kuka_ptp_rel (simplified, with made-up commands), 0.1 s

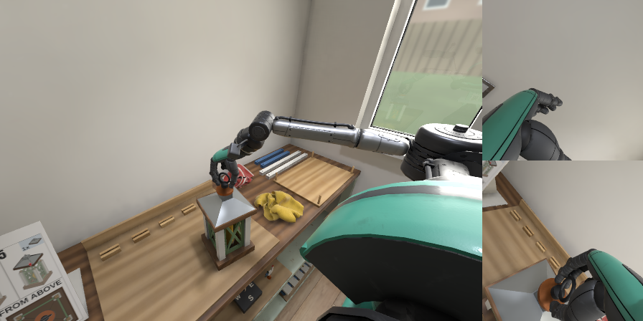R joints 67 91 -66 117 84 -54 11, 441 -355 306, 0 -1 -100, 96 29 0, 26, tips 15 26 124, 24 67 125, 6 67 126, -10 40 62, -22 40 56. L joints 33 45 21 109 95 -65 65, 464 295 645, 22 -97 2, -97 -22 -9, 96, tips 15 12 123, 21 -106 124, 4 -106 125, -13 -107 122, -28 -104 102. Torso joints 411. Base. Head -44 30. Camera 69 -63 655, 62 -60 -50, -69 -72 1

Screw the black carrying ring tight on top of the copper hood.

R: PTP_REL {A1 -0.18, A2 -1.97, A3 0.53, A4 -4.52, A5 8.16, A6 -3.18, A7 -15.39}
R: GRIP(26.2)
